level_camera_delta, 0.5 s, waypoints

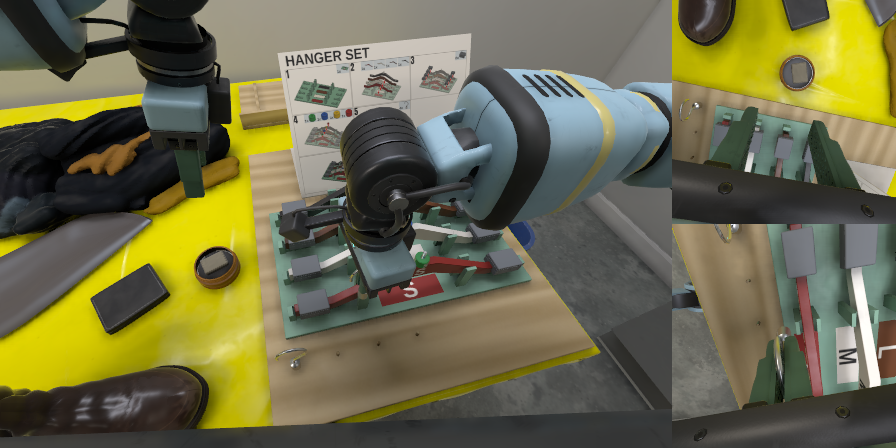R 41 375 192, 0 100 -1, -30 1 95, 4. L -173 250 277, -22 98 -5, -23 0 97, 48. Base. Head -2 52. Camera 535, 0 79 61, 100 0 0

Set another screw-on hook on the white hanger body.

R565451599499485500496 L500500500
